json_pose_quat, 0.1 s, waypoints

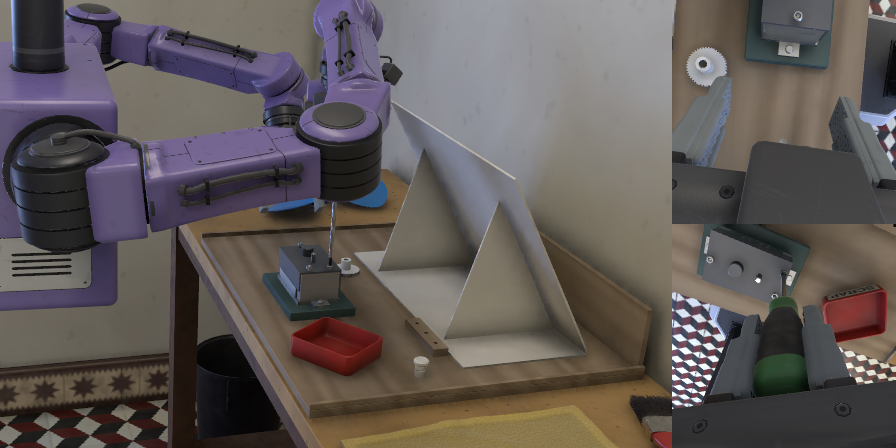R 452 70 1047, -1 -1 -100, 58 -81 0, 30. L 434 245 938, -1 -58 -82, -100 1 0, 78. Base. Camera 29 -1315 1486, 28 90 -34, 96 -27 7
{"right": {"position": [0.452, 0.070, 1.047], "rotation": [0.002, 0.952, 0.306, -0.003], "gripper": 0.030}, "left": {"position": [0.434, 0.245, 0.938], "rotation": [0.216, 0.671, -0.677, 0.211], "gripper": 0.078}, "base": [0.000, 0.000, 0.000]}

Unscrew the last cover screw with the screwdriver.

{"right": {"position": [0.452, 0.070, 1.044], "rotation": [0.003, 0.667, 0.745, -0.002], "gripper": 0.000}, "left": {"position": [0.434, 0.245, 0.937], "rotation": [0.217, 0.671, -0.677, 0.211]}, "base": [0.000, 0.000, -0.001]}
